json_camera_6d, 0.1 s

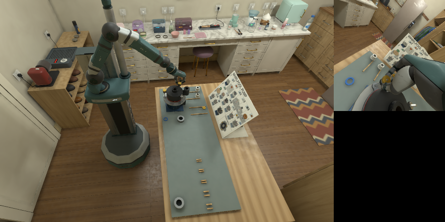R 99 -213 1254, 1 62 78, 100 -8 5, 10, tips 13 28 125, 18 63 126, 6 45 69. Base. Camera 1921, 0 -63 -78
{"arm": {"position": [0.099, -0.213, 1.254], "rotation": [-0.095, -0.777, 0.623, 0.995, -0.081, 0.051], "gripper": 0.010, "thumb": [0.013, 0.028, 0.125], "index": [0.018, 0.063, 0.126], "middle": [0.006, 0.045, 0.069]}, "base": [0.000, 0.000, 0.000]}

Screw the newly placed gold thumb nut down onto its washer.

{"arm": {"position": [0.099, -0.213, 1.254], "rotation": [-0.095, -0.777, 0.622, 0.995, -0.081, 0.051], "gripper": 0.000, "thumb": [0.017, 0.028, 0.125], "index": [0.016, 0.064, 0.126], "middle": [0.006, 0.045, 0.068]}, "base": [0.000, 0.000, 0.000]}
